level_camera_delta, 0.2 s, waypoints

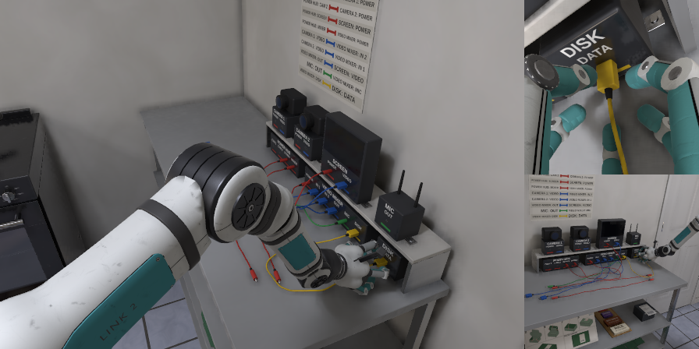R 274 711 692, 70 50 51, -42 86 -27, 50, tips 0 -33 147, 31 -10 147, 19 26 146, -19 26 147, -31 -10 147. Base. Camera 755, 0 53 85, 100 0 0

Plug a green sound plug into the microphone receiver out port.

R484473493500500500520t500490500i510496500m507509500r493509500l490497500 B500500500
